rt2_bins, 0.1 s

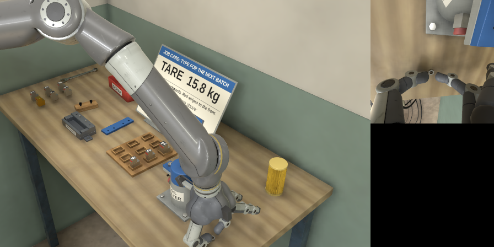R 514 -532 15, 15 0 -99, 99 -2 15, 13, tips 0 -20 158, 30 124 157, 0 17 161, -30 124 157. Base. Camera -11 -1001 818, 56 61 -56, 74 -68 0

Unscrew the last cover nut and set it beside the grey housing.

0 128 130 141 128 128 126 233 128 128 128 128 128 128 128 128 128 128 128 128 128 128 128
